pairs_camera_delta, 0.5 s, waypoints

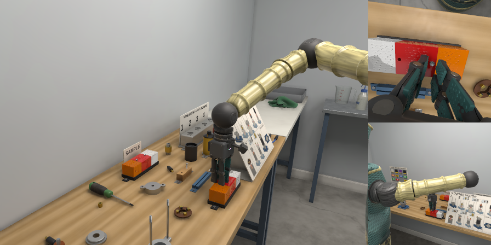R 128 196 1033, -3 95 30, -61 23 -76, 17. Camera 1435, 3 -95 -31

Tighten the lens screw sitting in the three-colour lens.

position x=-3 y=+6 z=-12 rotation rx=+1.4 ry=-54.2 rz=-17.3
